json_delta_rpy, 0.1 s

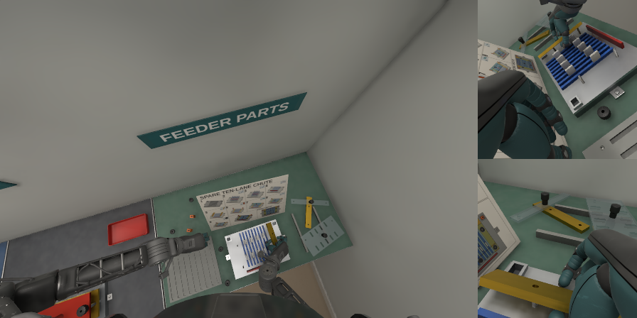R 146 -185 34, 46 13 -88, 30 -95 1, 17, tips 14 22 106, 18 64 106, 6 45 63, -10 43 54. L 132 178 137, 0 0 -100, -21 98 0, 13, tips 15 -33 124, 21 -61 125, 4 -60 125, -13 -61 122. Base. Head 0 69. Camera 216 0 993, 36 0 -93, 0 -100 0

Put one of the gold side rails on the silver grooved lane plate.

{"right": {"grip": 0.26, "thumb": {"thumb_x": 0.8, "thumb_y": 1.8, "thumb_z": -0.6}, "middle": {"middle_x": 0.0, "middle_y": -0.2, "middle_z": 1.6}, "ring": {"ring_x": 0.0, "ring_y": -1.0, "ring_z": 5.1}}}
